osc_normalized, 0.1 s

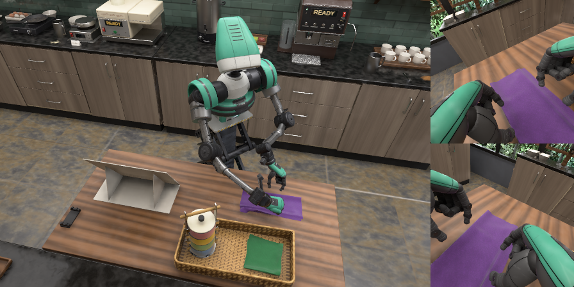R 589 -141 857, -29 21 -93, 60 80 -1, 27, tips 15 17 124, 15 76 125, 7 43 74, -10 41 66, -22 39 59. L 509 -54 863, 21 -27 -94, -78 -62 1, 28, tips 15 -17 125, 15 -76 126, 6 -43 74, -10 -40 66, -21 -39 59. Base. Camera 1179 -895 2103, -61 41 -67, 55 83 1

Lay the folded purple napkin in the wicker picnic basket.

[0.000, 0.000, 0.000, 0.000, 0.000, 0.000, 0.43, 0.000, 0.000, 0.000, 0.000, 0.000, 0.000, 0.000, 0.000, 0.000, 0.000, 0.000, 0.000, 0.000, 0.000, 0.000, 0.000, 0.000, 0.000, 0.000, 0.000, 0.000, 0.42, 0.000, 0.000, 0.000, 0.000, 0.000, 0.000, 0.000, 0.000, 0.000, 0.000, 0.000, 0.000, 0.000, 0.000, 0.000, -0.001, -0.014, 0.009]
